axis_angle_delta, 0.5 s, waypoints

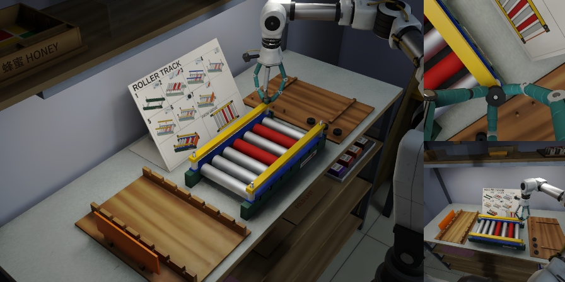R 627 -241 936, 0 0 -100, 40 -92 0, 20, tips 0 -15 198, 16 10 199, -15 5 198. Base. Camera -110 938 1815, 51 -61 -61, -77 -64 -1

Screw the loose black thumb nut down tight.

position: 0.1 -0.1 0.1; rotation: -0.01 0.00 -1.00 75.2; gripper: 5.9; thumb: 0.0 3.9 -2.0; index: -5.3 -3.3 -3.5; middle: 5.2 -2.2 -3.1
base: 0.0 0.0 0.0
